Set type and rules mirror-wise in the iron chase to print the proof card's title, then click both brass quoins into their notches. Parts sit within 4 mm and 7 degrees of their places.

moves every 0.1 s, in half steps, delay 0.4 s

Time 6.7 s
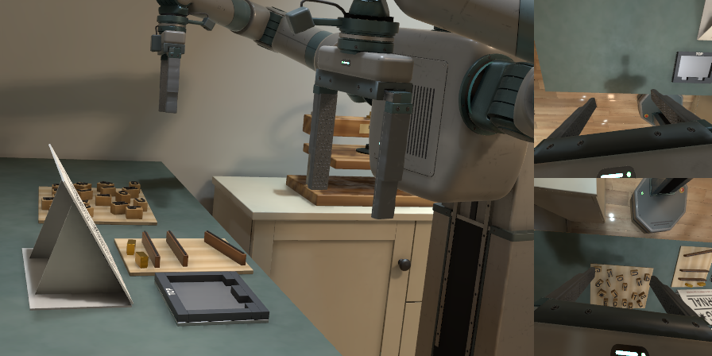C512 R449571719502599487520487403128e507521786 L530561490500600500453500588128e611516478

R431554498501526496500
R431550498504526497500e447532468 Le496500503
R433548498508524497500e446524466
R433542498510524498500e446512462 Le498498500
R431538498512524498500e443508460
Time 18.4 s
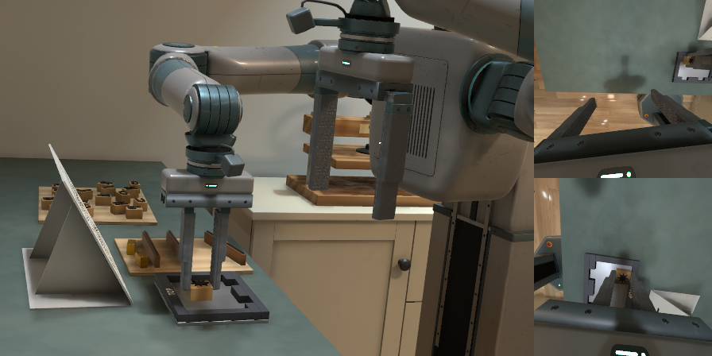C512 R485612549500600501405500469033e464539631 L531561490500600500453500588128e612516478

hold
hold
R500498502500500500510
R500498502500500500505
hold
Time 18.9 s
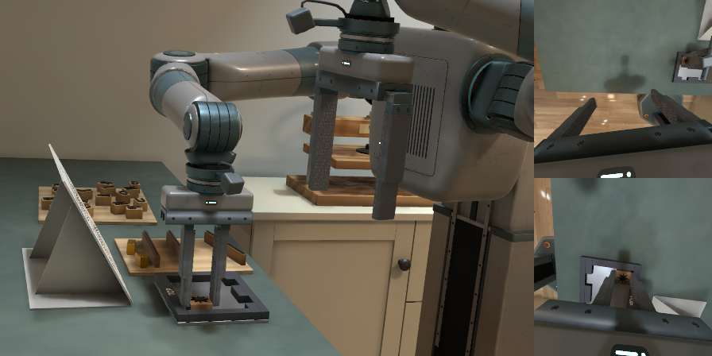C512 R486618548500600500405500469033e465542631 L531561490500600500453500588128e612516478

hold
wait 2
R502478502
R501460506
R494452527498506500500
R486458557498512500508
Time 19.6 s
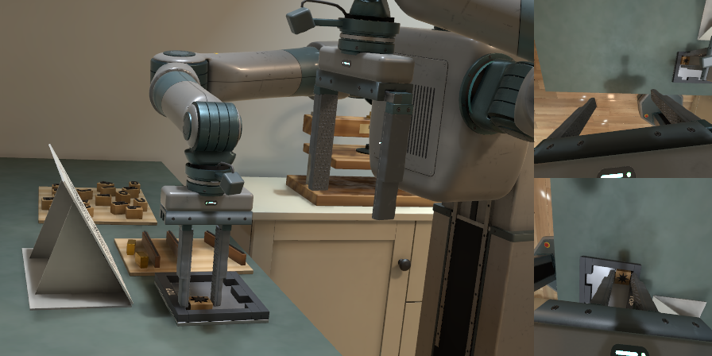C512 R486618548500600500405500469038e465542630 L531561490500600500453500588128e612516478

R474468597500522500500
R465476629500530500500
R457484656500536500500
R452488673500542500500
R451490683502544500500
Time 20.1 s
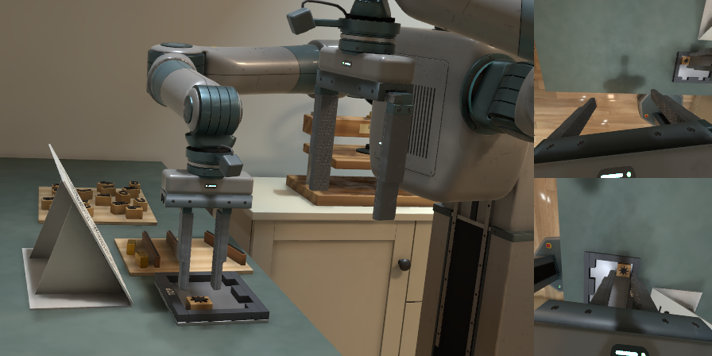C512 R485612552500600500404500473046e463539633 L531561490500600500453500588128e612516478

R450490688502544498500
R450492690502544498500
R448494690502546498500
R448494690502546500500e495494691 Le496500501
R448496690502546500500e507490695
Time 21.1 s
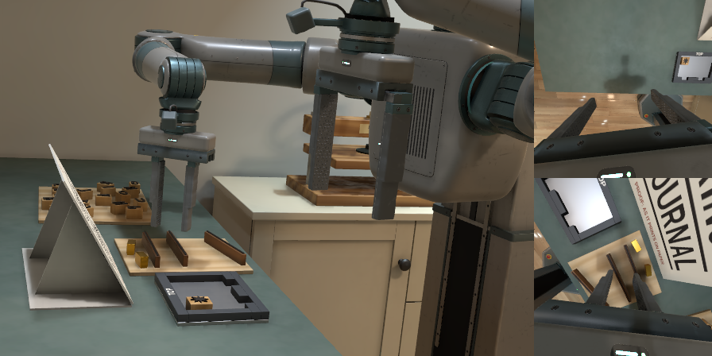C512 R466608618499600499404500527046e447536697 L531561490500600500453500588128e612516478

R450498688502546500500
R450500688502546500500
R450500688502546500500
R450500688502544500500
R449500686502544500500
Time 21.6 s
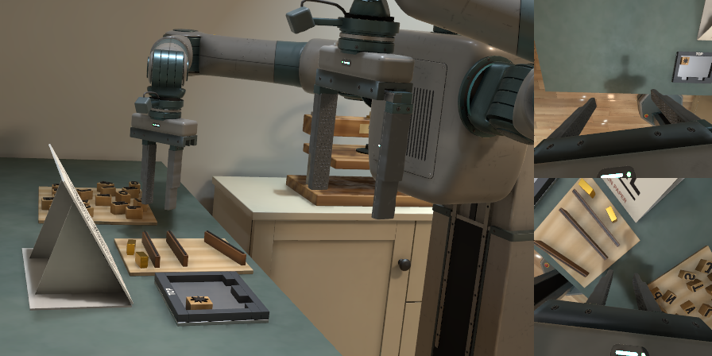C512 R455607654500600499416500554046e457536736 L530561490500600500453500588128e612516478

R449502686502544500500
R449502686502544502500
R450504688502546502500
R451504683502544502500
R457506668502540502500
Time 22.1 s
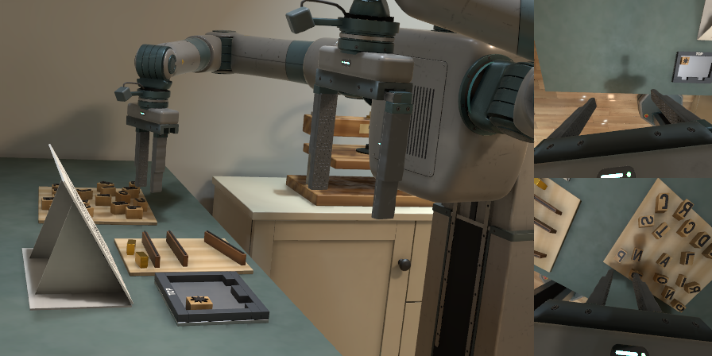C512 R445607689500600499436501577046e478535765 L530561490500600500453500588128e612516478

R461506645502534502500
R472506609502526502500
R481506576502518502500
R490504542
hold
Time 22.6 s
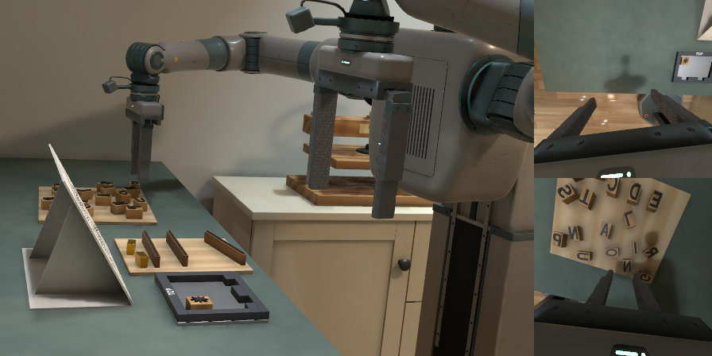C512 R436609724500600500460500592046e497535781 L530561490500600500453500588128e612516478

R499500506500502500500
hold
hold
R502498500
hold
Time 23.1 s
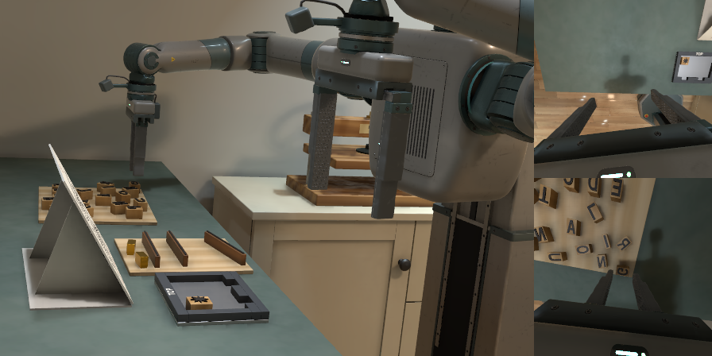C512 R432610736500600500470500595046e502534784 L530561490500600500453500588128e612516478

hold
hold
R504498497
hold
hold
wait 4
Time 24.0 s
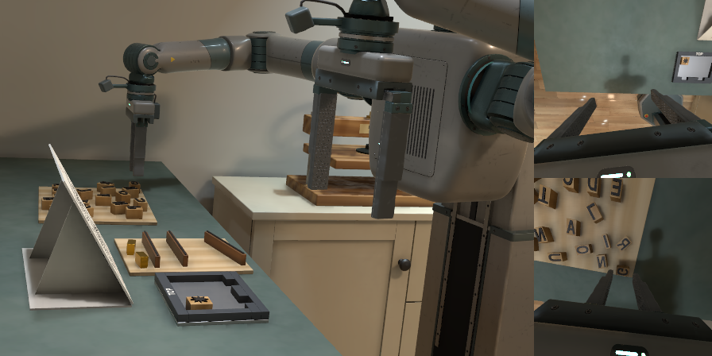C512 R432610736500600500470500595046e502535784 L530561490500600500453500588128e612516478

hold
R502512498500502500495
R502528498
R502538498
R502538500500502502500
R500526500
R502514500
hold
R502500500500500500500
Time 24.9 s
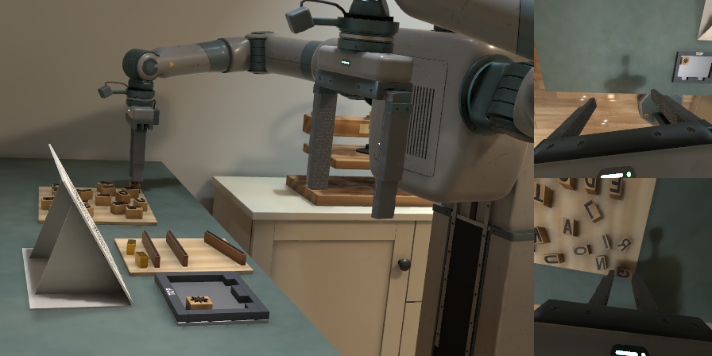C512 R432614736500600500471500596041e502535783 L530561490500600500453500588128e612516478

hold
R502498500500500500488
hold
hold
R502498500500500500493
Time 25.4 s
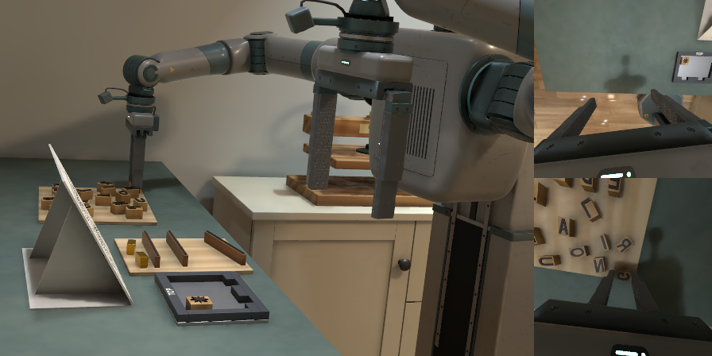C512 R432617736500600500472500596041e501535783 L530561490500600500453500588128e612516478

hold
R502498500500500500504
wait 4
R502482502
R502466500
R504450497
R504446489500498500500
R511454468500492500500
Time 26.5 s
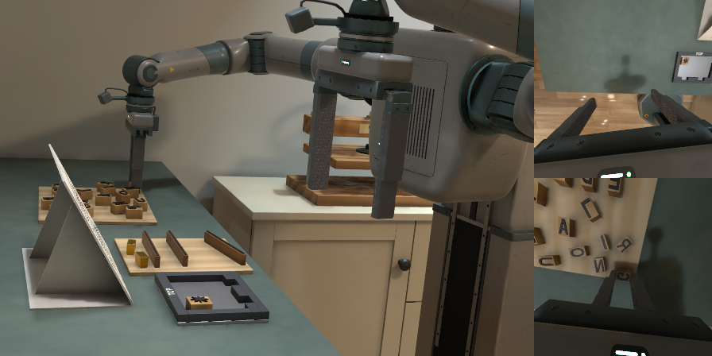C512 R432617736500600500472500596033e501535783 L530561490500600500453500588128e612516478

R517468441500484500500
R530480402500474500500
R539486371500468500500
R547488341500460500500e426502451 Le498502500
R552490324500456498500
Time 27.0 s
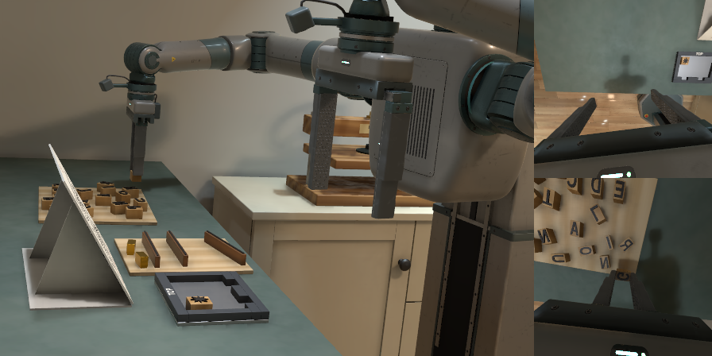C512 R433609733500600500470500595033e502534784 L530561490500600500453500588128e612516478

R555490316500452498500
R556492311500452498500
R558494311498452498500e384498390
R558494309498452500500e382496374
R558494311498452500500e383494358
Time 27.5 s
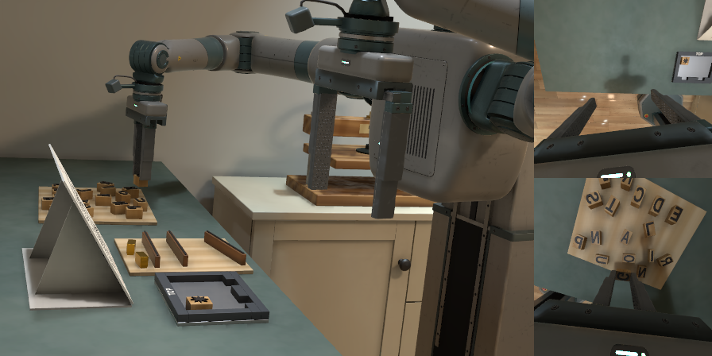C512 R440606707499600501448499586033e492535777 L530561490500600500453500588128e612516478

R558494309498452500500e389496341
R558496311498450498500e395500328
R558498309498452498500e405500316
R558498311498452500500
R558500311498452500500
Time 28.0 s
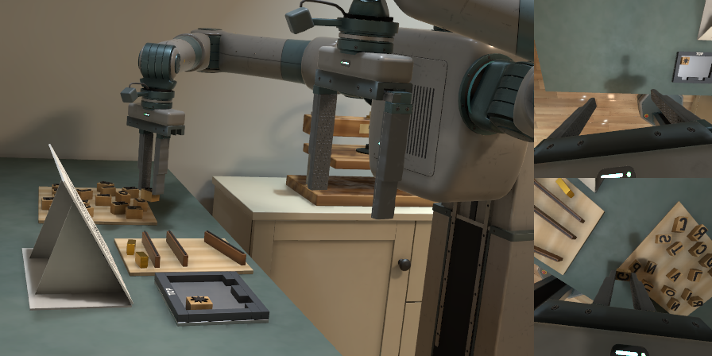C512 R450606670499600501424499565033e470535756 L530561490500600500453500588128e612516478

R558500311498452500500
R556502309498452500500e464504291
R556502309498450500500e480502291
R556502309498450500500e495498294
R556502311498450500500e510502300
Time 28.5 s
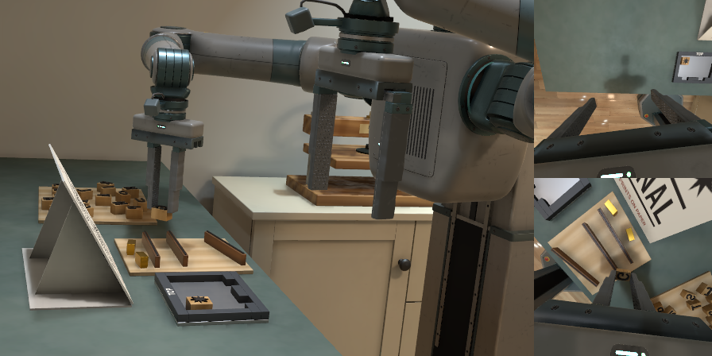C512 R461605633500600501407499537033e451534721 L530561490500600500453500588128e612516478

R556504311498452500500
R557504313498452500500
R555506316496454501500
R549508333496456501500
R543508356496462501500
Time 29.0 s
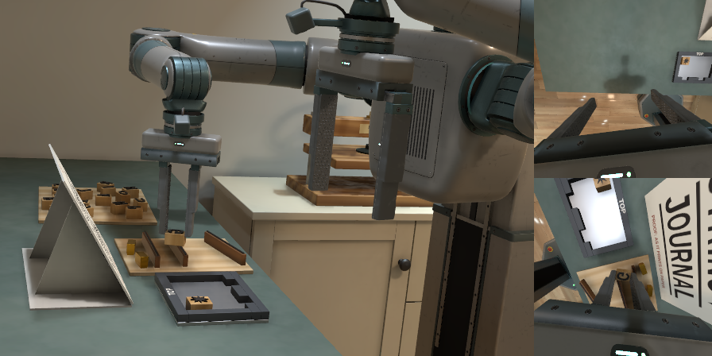C512 R472606596500600501400500505033e447535681 L531561490500600500453500588128e612516478

R530508392496472503500
R521508426498480502500
R510506460
hold
hold
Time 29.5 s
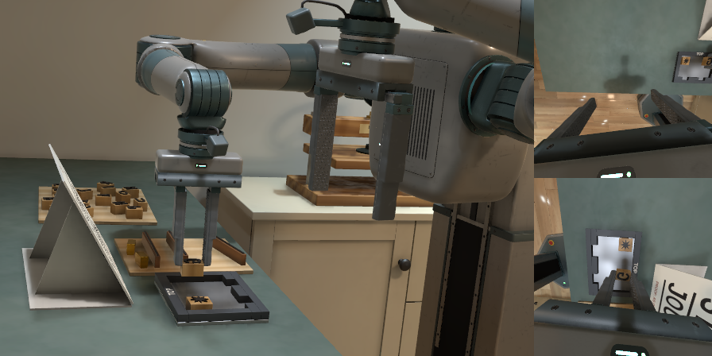C512 R482608563500600501403501476033e456536647 L531561490500600500453500588128e612516478

R500498502498500500500
R500498502
hold
R500500502
R499510504
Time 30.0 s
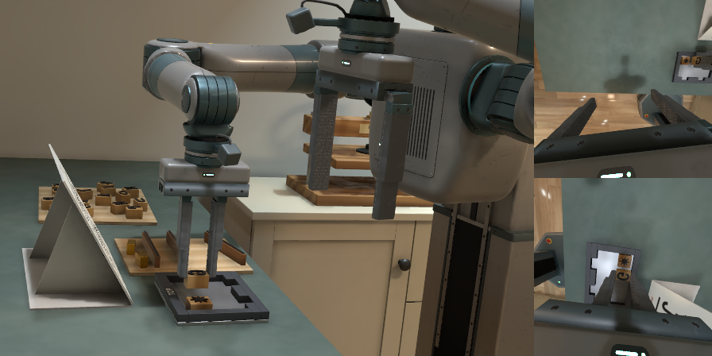C512 R483609556499600500405500469033e461537637 L531561490500600500453500588128e612516478

R499524506
R499538506
R500542502
R502536500
R502524500
R502514502
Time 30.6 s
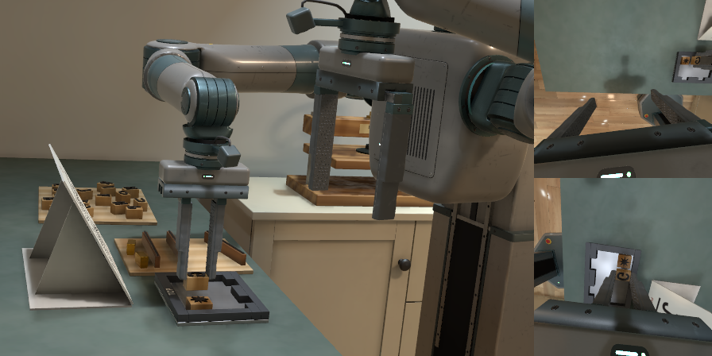C512 R483610556499600500405499469033e460538638 L531561490500600500453500588128e612516478

hold
hold
hold
hold
hold
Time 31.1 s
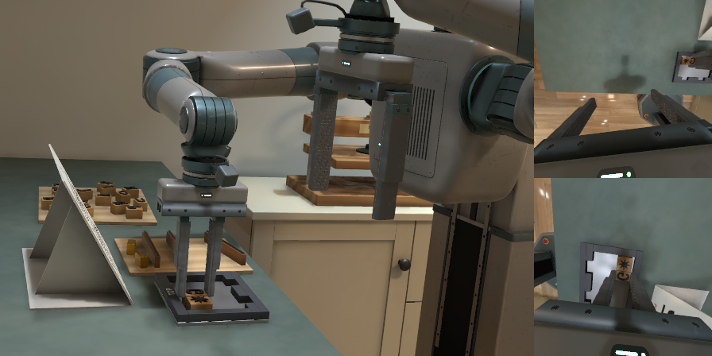C512 R483617555499600500405499469033e461542637 L531561490500600500453500588128e612516478

R499498504
R499500504
hold
hold
R501500504500500500510
R501500504500500500505
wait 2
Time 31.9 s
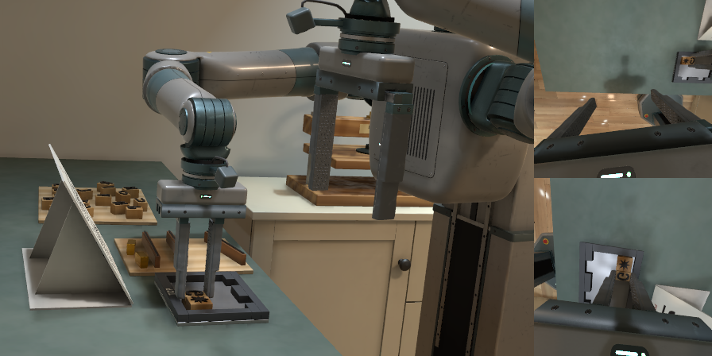C512 R483617556500600500405500469033e461542638 L531561490500600500453500588128e612516478

hold
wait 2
R500478502
R499460506
R490450528500498500500
R480456556500496500508
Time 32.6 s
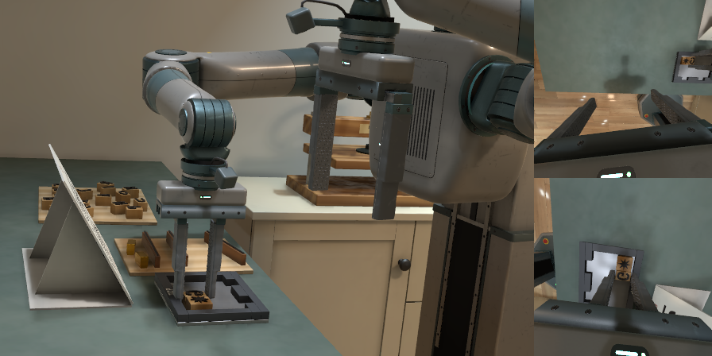C512 R483618556500600500405500469038e461542638 L531561490500600500453500588128e612516478

R463466593500494500500
R450474625500492500500
R440482653500490498500
R435486670502488498500
R432488680502488498500
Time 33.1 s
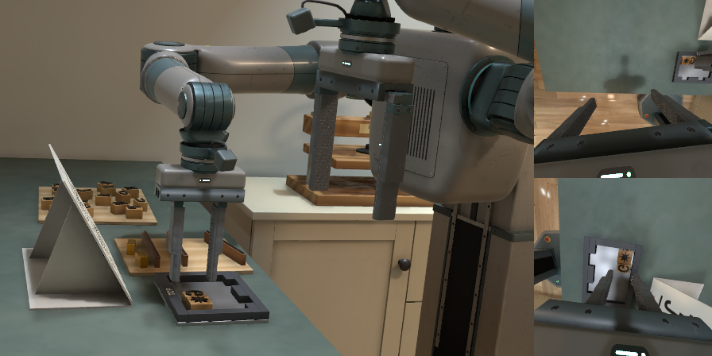C512 R481611560499600500405499468046e459539641 L531561490500600500453500588128e612516478

R431490684502488500500e470490687
R429492687502488500500e482486691
R429494687502486500500
R429494685502486500500
R429496685502488500500
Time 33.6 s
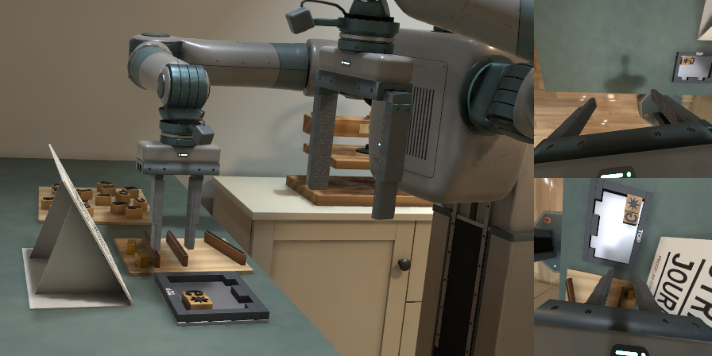C512 R469608589500600499408500462046e449537668 L530561490500600500453500588128e612516478

R429498685502488500500
R429498685502488500500 L500498502
R429500685502488500500e556496671
R429500685502488500500
R429504685502488500500
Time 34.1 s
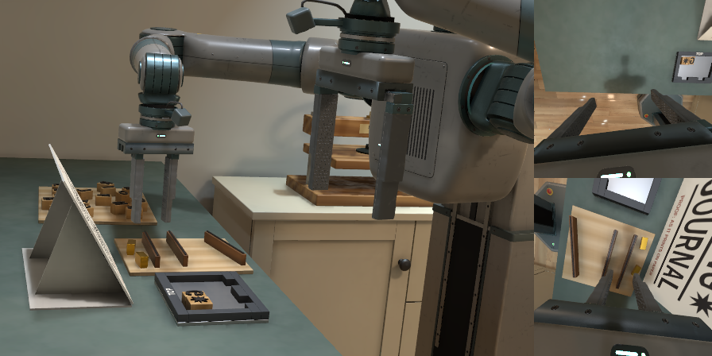C512 R455607624500600499411499454046e448535706 L531561490500600500453500588128e612516478

R430506681502488500500
R438508665500488500500
R447508644500490500500
R460508607
R473508575502494502500
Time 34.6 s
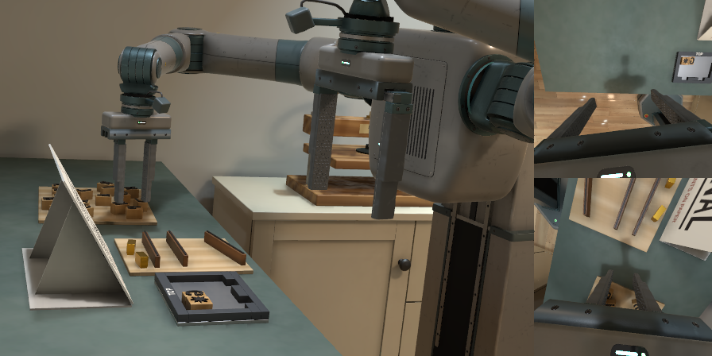C512 R441608659500600499415500447046e459535740 L530561490500600500453500588128e612516478

R484506543
hold
hold
hold
hold
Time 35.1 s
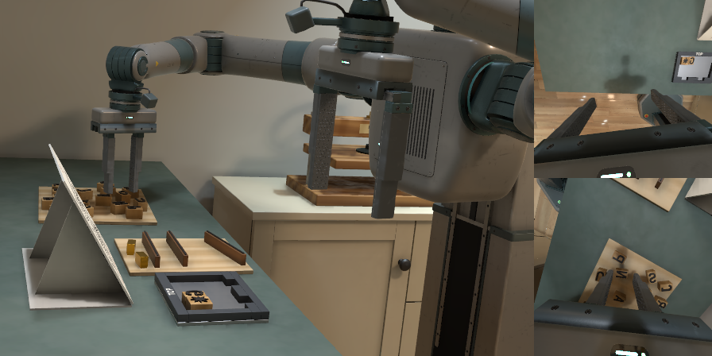C512 R432609683500600499419500442046e471536758 L530561490500600500453500588128e612516478

hold
hold
hold
R504498497
hold
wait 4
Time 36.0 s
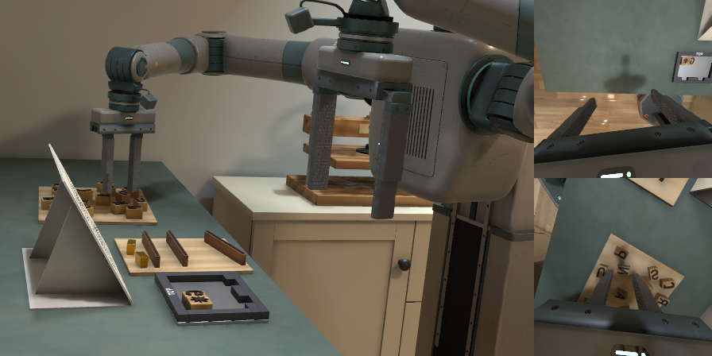C512 R431610684500600500419500441046e472536759 L530561490500600500453500588128e612516478

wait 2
R502514500500502500495
R504530499500504500500e495504495
R504540499e495504495
R504538499
R502526500
hold
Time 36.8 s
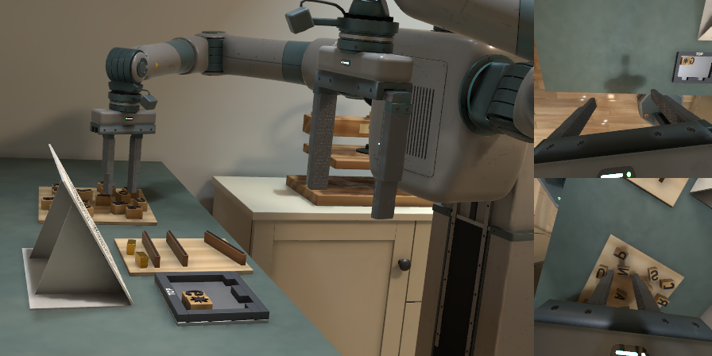C512 R432611684500600500419500441041e472536759 L530561490500600500453500588128e612516478

R502506500
hold
hold
R502498500500500500488
hold
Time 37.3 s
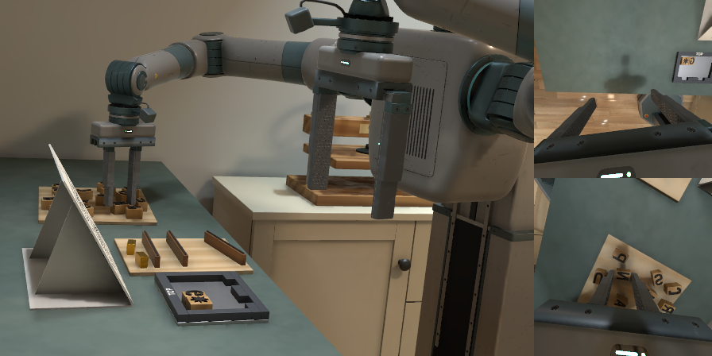C512 R432617684500600500418500443041e472537758 L530561490500600500453500588128e612516478

hold
R502498502500500500493
hold
hold
R502498502500500500504
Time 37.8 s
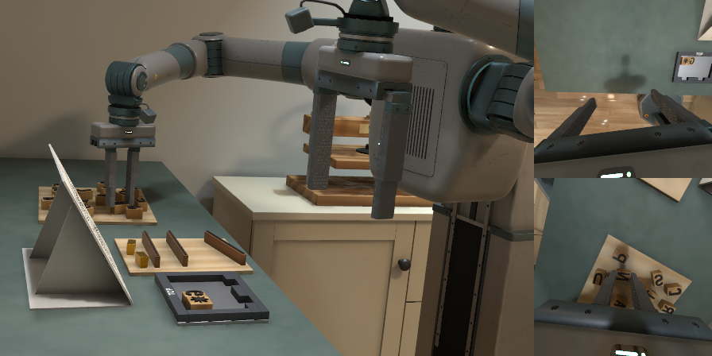C512 R432617684500600500418500443033e472537758 L530561490500600500453500588128e612516478

R502496500
R500482500
R502466500
R502452498
R507446491
R514456472500502500500
R522468448500504500500
R537480413500506500500
R547484386500508500500
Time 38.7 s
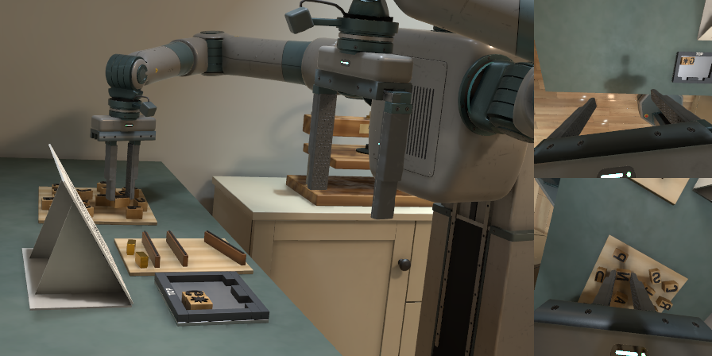C512 R432612684500600500418500443033e472536759 L530561490500600500453500588128e612516478

R559486357500510500500e430494397
R565488342500512500500e426494376
R570490334500512498500e426494360
R571494331498512498500e432498348
R573494329498512500500e437500340
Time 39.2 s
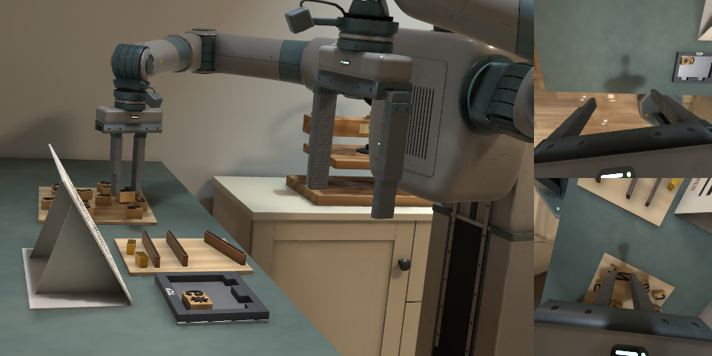C512 R437607670500600500416500445033e467535752 L530561490500600500453500588128e612516478

R573496329498512500500e446502332
R573496329498512500500e457502324
R573498329498512500500e469502321
R571500331498512500500e481504319
R571502331498512500500e492504317
